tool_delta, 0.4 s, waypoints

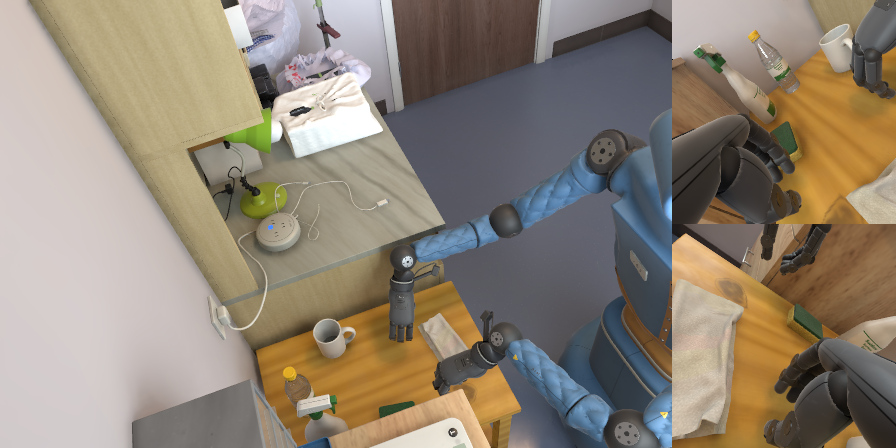R -61 1362 790, -10 99 4, -15 2 -99, 30, tips 17 23 123, 26 70 124, 6 70 125, -15 71 121. L 43 1312 601, -9 100 -1, 98 10 20, 19, tips 17 -29 123, 25 -64 125, 6 -65 124, -14 -64 121. Camera 1914, -14 74 66, 98 19 0

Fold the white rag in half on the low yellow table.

R509506507489489461499t500501500i500501500m500500500r500500500 L500500500500500500499t500500500i500500500m500500500r500500500
